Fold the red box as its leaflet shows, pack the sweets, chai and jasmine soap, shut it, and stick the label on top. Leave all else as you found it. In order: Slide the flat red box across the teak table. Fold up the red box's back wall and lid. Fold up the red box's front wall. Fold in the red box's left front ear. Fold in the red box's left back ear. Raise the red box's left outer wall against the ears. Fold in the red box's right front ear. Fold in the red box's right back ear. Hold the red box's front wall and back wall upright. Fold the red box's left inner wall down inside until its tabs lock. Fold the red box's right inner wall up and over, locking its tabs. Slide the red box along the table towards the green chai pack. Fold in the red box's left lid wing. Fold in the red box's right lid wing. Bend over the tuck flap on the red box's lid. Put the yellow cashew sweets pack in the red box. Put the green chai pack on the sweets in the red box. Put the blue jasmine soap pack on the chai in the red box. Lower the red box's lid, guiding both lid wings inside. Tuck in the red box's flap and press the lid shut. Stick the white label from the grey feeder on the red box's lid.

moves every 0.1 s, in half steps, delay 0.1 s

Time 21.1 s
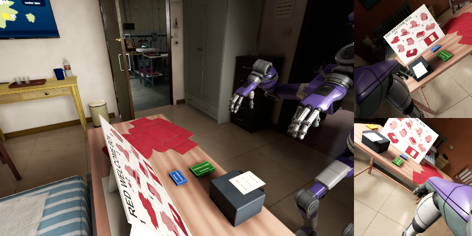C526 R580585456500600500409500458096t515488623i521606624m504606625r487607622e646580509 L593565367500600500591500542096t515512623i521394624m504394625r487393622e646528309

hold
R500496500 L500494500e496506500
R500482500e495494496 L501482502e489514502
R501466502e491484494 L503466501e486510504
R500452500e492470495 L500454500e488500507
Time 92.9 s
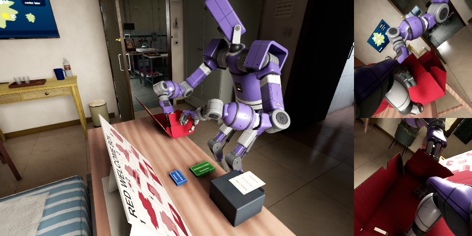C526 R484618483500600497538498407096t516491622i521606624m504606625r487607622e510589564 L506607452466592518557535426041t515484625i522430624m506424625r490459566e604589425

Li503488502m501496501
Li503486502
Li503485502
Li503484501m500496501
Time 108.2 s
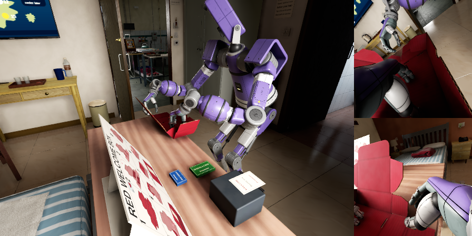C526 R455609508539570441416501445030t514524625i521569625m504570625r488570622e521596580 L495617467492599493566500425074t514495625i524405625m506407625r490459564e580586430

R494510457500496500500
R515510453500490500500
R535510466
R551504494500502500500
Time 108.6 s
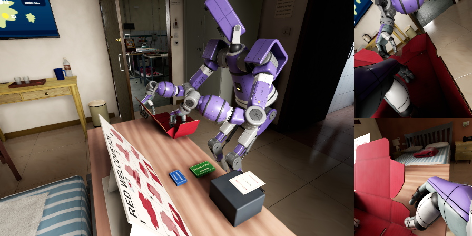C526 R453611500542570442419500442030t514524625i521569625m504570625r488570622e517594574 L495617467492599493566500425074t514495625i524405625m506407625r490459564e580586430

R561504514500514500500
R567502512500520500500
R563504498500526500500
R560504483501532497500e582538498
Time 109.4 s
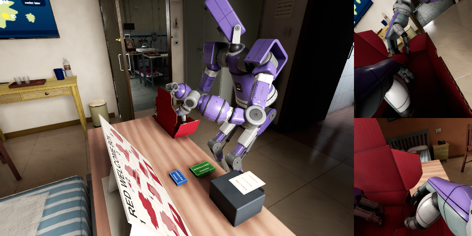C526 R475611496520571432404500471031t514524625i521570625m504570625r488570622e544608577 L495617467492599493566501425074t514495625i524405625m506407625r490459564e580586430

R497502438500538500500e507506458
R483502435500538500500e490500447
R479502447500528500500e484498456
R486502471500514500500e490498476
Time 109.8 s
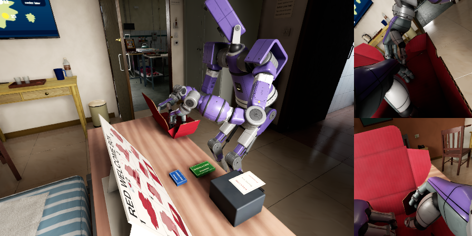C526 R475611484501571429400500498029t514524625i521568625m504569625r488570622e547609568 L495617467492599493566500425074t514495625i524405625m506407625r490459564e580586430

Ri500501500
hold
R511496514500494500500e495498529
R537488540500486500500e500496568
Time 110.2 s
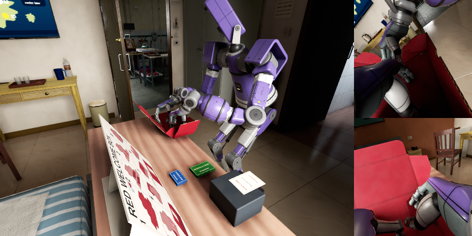C526 R473611481497571429400500505030t514524625i521569625m504569625r488570622e545609565 L495617467492599493566500425074t514495625i524405625m506407625r490459564e580586430

R547472560500478500500
R533452564501474497500
R508434561501474497500
R482426561500474500500
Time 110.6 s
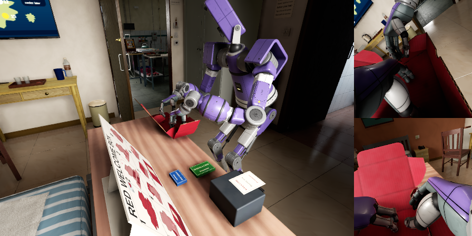C526 R481605491506571429400500492030t514524625i521569625m504570625r488569622e544607580 L495617467492599493566500425074t514495625i524405625m506407625r490459564e580586430

R469444552497472499500
R464482537493470497500
R464512525491470494500
R464522522490470495500
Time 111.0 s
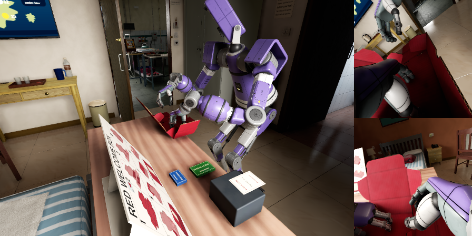C526 R478594502520569431404500473030t514524625i521569625m504570625r488569622e533600592 L495617467492599493566500425074t514495625i524405625m506407625r490459564e580586429

R464522522490470495500
R463522521487470494500
R465522520487472494500
R466524521490472495500
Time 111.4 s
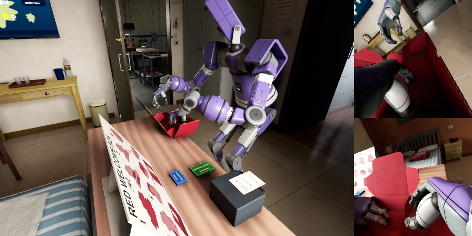C526 R471598507538563432412501453030t514524625i521569625m504570625r488569622e528595597 L495617467491599493566501425074t514495625i524405625m506407625r490459564e580586429

R473518517492476495500
hold
hold
R499502498500500500500
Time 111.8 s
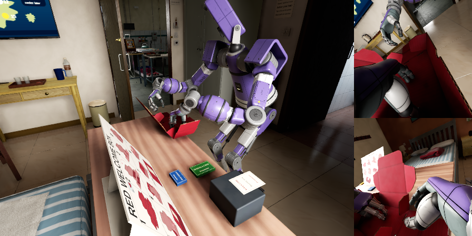C526 R467601511550557435420500440030t514524625i521569625m504570625r488569622e523593595 L495617467492599493566501425074t514495625i524405625m506407625r490459564e580586429

hold
hold
Rt500498500i500504500
Rt500485502i501520500m500510501r500505500
Rt498464498i500537495m500530498r500518500
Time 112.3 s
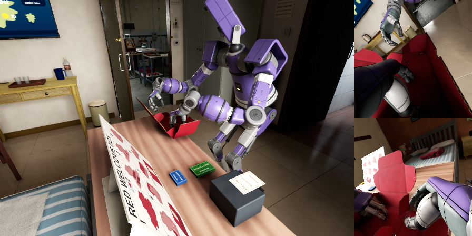C526 R467601511550557435420500440031t514524625i521570625m504570625r488569622e523593595 L495617467492599493566500425074t514495625i524405625m506407625r490459564e580586430

Rt499452488i500549485m500545491r499540494
Rt499458481m500546483r500546488
Rt499475485i500523487r500539484
Rt502488490m500515490
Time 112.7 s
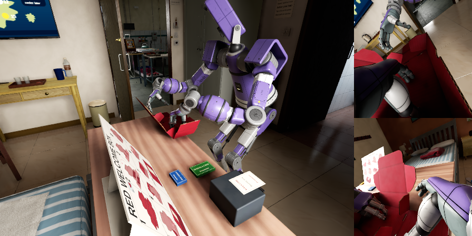C526 R467601511550557435420500440096t513475616i521620614m504615618r487608617e523593595 L495617467492599493566500425074t514495625i524405625m506407625r490459564e580586430

Rm500505496r500510493
Rt502498497
R496510493497494495500
R492522486491482489500
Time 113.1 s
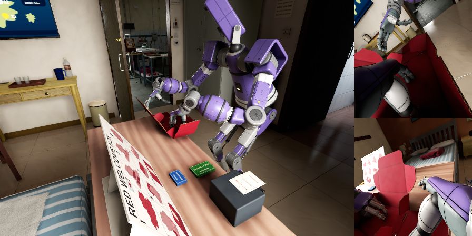C526 R467601511550557435420500440096t515463606i521630607m504630608r487630605e523593595 L495617467492599493566500425074t514495625i524405625m506407625r490459564e580586430

R490532480483474485500
R489534479482472483500
R496532474486476485500
R503526467488480489500
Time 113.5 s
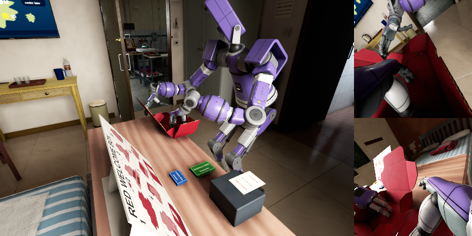C526 R466606508564545439431501428096t515464606i521630607m504630608r487631604e518592586 L495617467492599493566500425074t514495625i524405625m506407625r490459564e580586429

R512520459493488493500
R519516448
R528512459499502498500
R535506485499510498500
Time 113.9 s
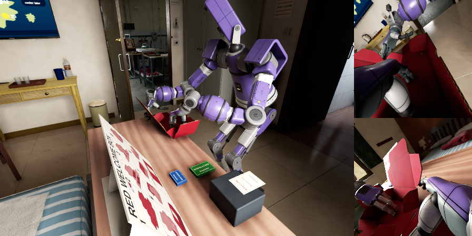C526 R469610500573538443438500421096t515464606i521630607m504630608r487631604e515592576 L495617467492599493566500425074t514495625i524405625m506407625r490459564e580586429

R538504507498516497500
R538502516498520497500
R536500513498520497500i500499500
R534500509498520497500
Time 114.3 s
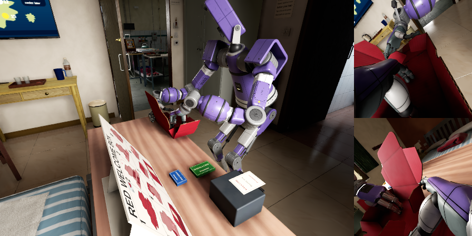C526 R477610499568536436431500428096t515464606i521631607m504630608r487631604e525599582 L495617467492599493566501425074t514495625i524405625m506407625r490459564e580586430

R527502502496524498500
R520502494496530498500
R513502487495532496500
R512502485495534496500
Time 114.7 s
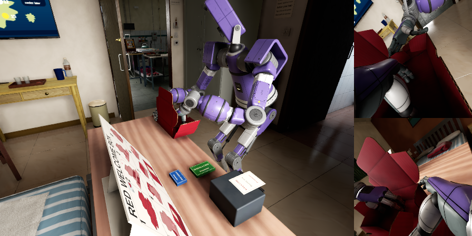C526 R482610499556534424419500441096t515464606i521631606m504630608r487631604e538603588 L495617467492599493566500425074t514495625i524405625m506407625r490459564e580586429

R499500484496526498500i500498501
R480500479499514498500
R471500480
R481502488i500501500
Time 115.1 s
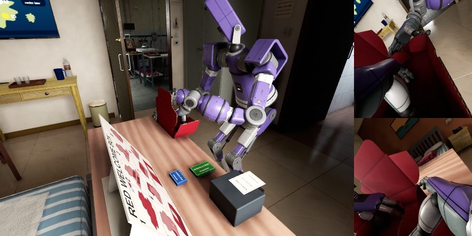C526 R482610496542531415410500456096t515463606i521629607m504630608r487631604e545606588 L495617467491599493566500425074t514495625i524405625m506407625r490459564e580586430

hold
hold
Rt499501501
hold
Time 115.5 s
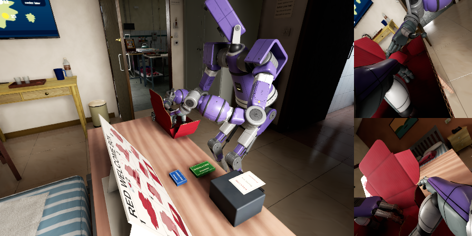C526 R480610495542531415410500456096t516463606i521630607m504630608r487631604e543605586 L495617467492599493566501425074t514495625i524405625m506407625r490459564e580586430

R497504499t499506506i500493505m500495505r500494505
R497504502i500488510m500489510r500489509
R494502506t499500500i500488510m500489510r500488510
R495502508i500502498m500488509r500488509
Rm500487508r500488508
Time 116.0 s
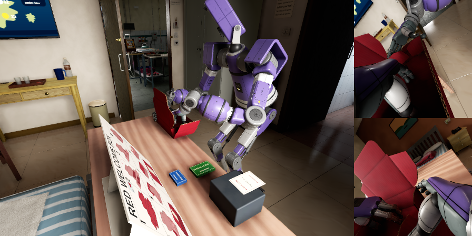C526 R479610496542531415410500456096t515465608i522621616m504619618r487619614e543605587 L495617467492599493566501425074t514495625i524405625m506407625r490459564e580586429

Rt500511507i499488505m500497499r500496503
Rt501525514i499476511m500493499
R499504498t502536516i499470511m500490499
Rt501527511i500481506m500493501
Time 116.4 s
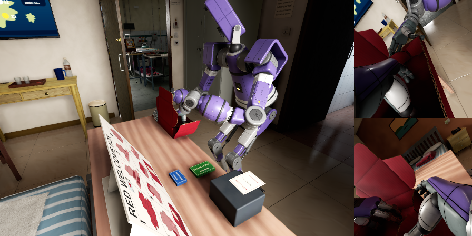C526 R479610497541531414410500456096t515477615i521610620m504611620r487613619e543605587 L495617467491599493566501425074t514495625i524405625m506407625r490459564e580586430

Rt500523508i499482505m500495502r500498501
Rt499518506i499482505m500497502r500497501
Rt499515505i499485505m500496503r500495502
R500504493500500500500t498512504i499487505m500497503r500495502
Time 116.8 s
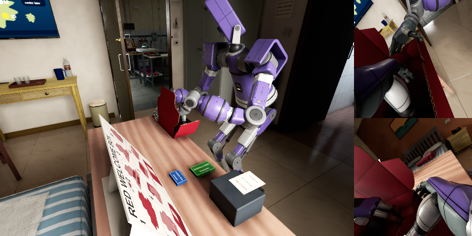C526 R479610497542531415410500456096t516479619i521610621m504607621r487611620e543605588 L495617467491599493566501425075t514496625i524405625m506407625r490459564e580586430

R503504489497498499500t498507502i500491504m500499502
R505504485493498497500t497501499i500494503m501501501
R507504481491496494500t498497497i500497501m501502500
R508504476489496493500
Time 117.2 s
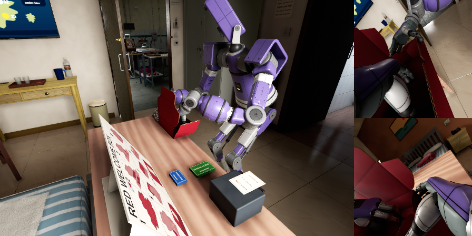C526 R479610497541528413410500457096t515478618i521611622m504610623r487607621e544605587 L495617467491599493566501425075t514496625i524406625m506407625r490459564e581586429

R510502478490494495500t499498498i500497501
Rt500498499i500498501m500499500
Rt501498499i500499501m499500500r501499501
Rm500501500r501498501
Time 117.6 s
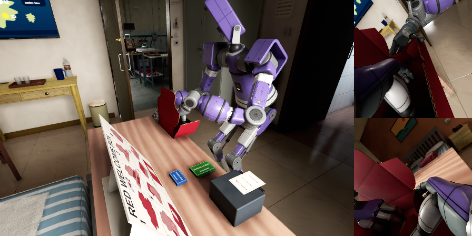C526 R479609495543523413410500456096t514474615i521612621m504611622r486610620e544606585 L494617467491599493566501425075t514496625i524406625m506407625r490459564e581586429

Rt501499499m500501500
hold
Ri501497501
hold
Rt500502501i501496501m500499500r501495502
Rt500508504i500493502m500496500r501494502
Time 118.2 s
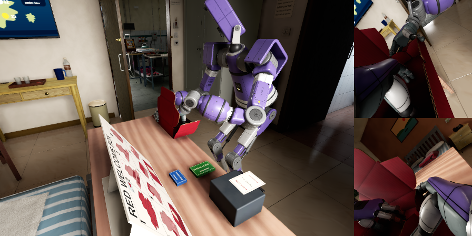C526 R480609495544522413411500455096t515473614i521613621m504612622r487611620e544606584 L495617467491599493566501425075t514496625i524405625m506407625r490459564e580586429

Rt501510505i500492503m500495501r501493502
Rt501511505i500491504m500495502r500491502
Rt500510504i500490504m500494502r500490503
Rt500510503i500488504m500493501
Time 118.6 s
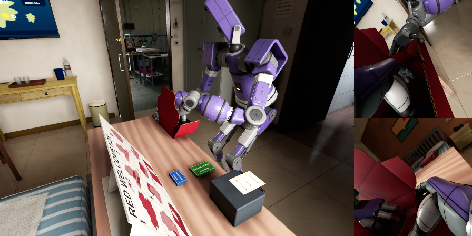C526 R480609495544522413411499455096t515477617i521612621m504611622r487611620e544606584 L495617467491599493566501425075t514496625i524405625m506407625r490459564e580586429

Rt500511503m500492501
Rr501489503
hold
L504522495
Rt499509503i500489504m500492502r501488503 L502508499
L499476503
L498432504t500502500i500501500
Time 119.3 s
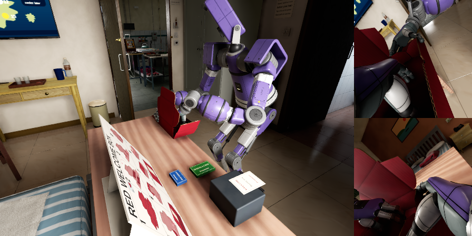C526 R480610495544522413411499455096t515477617i521612621m504611623r487610620e544606584 L495617467492599493566500425077t515498625i524405625m506407625r490459564e580586429

R502500496502500499500 L495396496498502501500t500502500m500499500r500500502
Rt496510503i500491503 L493390485499506503500
L485402465499508503500
L476424442501508502500
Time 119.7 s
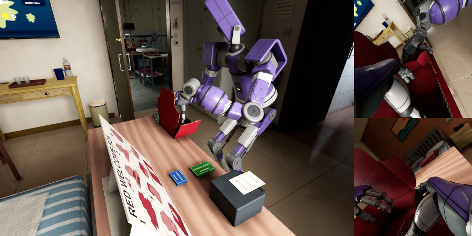C526 R480609494544523413411500455096t517477617i521611621m504610623r487609621e544606584 L494599466492599492565500424079t515500625i524406625m506406625r490459566e575580427

L480442423502506503500
L500458410502504503500
L532474407503502505500
Rt493509503i501492503m500492502 L558484412506500506500r500501500
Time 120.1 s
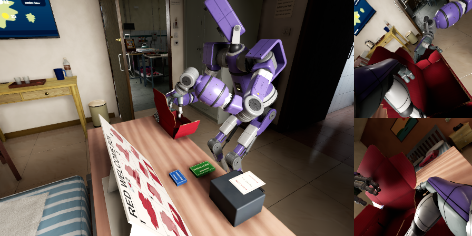C526 R480609494544523413411500455096t518477617i521612621m504610623r487609621e544606584 L491586452489599494561502421079t515501625i524406625m506406625r490459566e572571422

L576492417506500506500
L587496424505500504500
Rt495508502m500493501r501490503 L590504432506500506500
Rt496507501i500494502m500494501r501492502 L590512432509500506500
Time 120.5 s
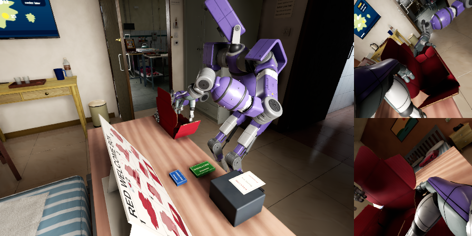C526 R480609494544523413411500455096t516476617i521611621m504610624r487609621e545606584 L505584435485599498560507420080t515501625i524406625m506406625r490460566e589571414

Rt497506501m500495501r500493502 L577532442514500510500
Rr500491502 L559556458520500516500
R499502498t495508502i500491503m500491501r501489503 L533580484522500519500
Rt494509503i500490504r501488503 L503592512522500519500
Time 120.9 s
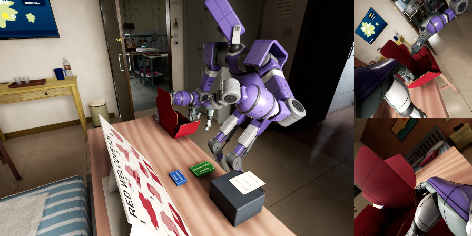C526 R480609494544523413411500455096t517478617i521612621m504611623r487610620e544606584 L520590423476597507559520422080t515501625i524406625m506406625r490460566e610573412

L492580524517500513500
Rt495510503m500491502 L493544516
Rt496510503i500492503m500492502
Rt496509503i500493503m500493502r500490503 L498500501
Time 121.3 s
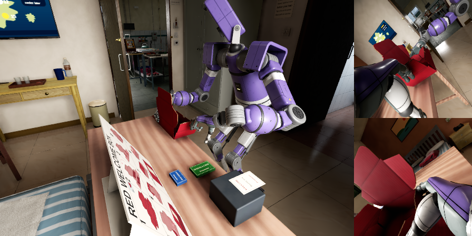C526 R480610494544523413411500455096t516476617i521611621m504609623r488609621e544606584 L520604426467593518556535425080t515501625i524406625m506406625r490460566e615582419

Rt497507502i500493502m500494501r500491502
Rt497506501i500494502m500495501r500492502
Rt498504501m500496501r500493502
Rt497505501r500492502 L501498502
